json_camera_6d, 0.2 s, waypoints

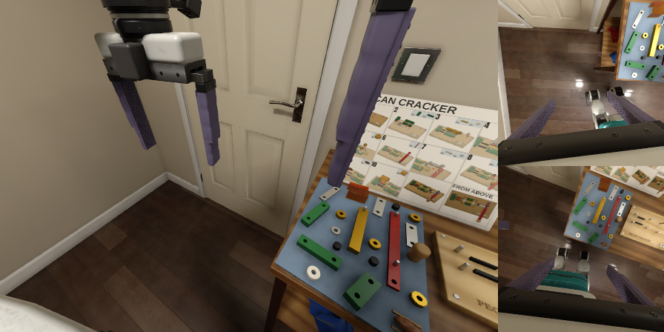R 144 18 145, 0 78 62, 93 22 -28, 128. L -124 -32 329, 0 78 62, 93 22 -28, 128. Base. Head 21 38. Camera 450, 0 -78 -62
{"right": {"position": [0.144, 0.018, 0.145], "rotation": [0.356, -0.580, 0.733, 0.934, 0.221, -0.279], "gripper": 0.128}, "left": {"position": [-0.124, -0.032, 0.329], "rotation": [0.355, -0.582, 0.732, 0.935, 0.218, -0.280], "gripper": 0.128}, "base": [0.000, 0.000, 0.000], "head": [0.363, 0.670]}

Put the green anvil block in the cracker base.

{"right": {"position": [0.145, 0.018, 0.145], "rotation": [0.356, -0.580, 0.732, 0.934, 0.222, -0.278], "gripper": 0.128}, "left": {"position": [-0.123, -0.032, 0.329], "rotation": [0.355, -0.580, 0.733, 0.935, 0.219, -0.279], "gripper": 0.128}, "base": [0.005, 0.001, 0.102], "head": [0.363, 0.670]}
